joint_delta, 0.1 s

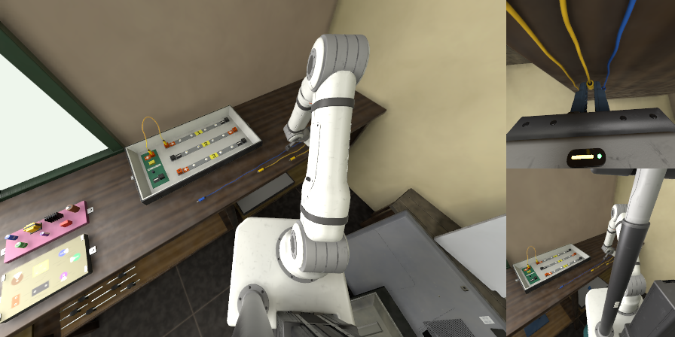R joints -1 43 119 -109 41 -23, 609 -132 22, 45 -62 -65, 81 59 0, 11. Torso joints 474. Camera -6 153 686, 53 2 -85, 4 -100 0

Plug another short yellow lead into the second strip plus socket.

R480439537534482490489
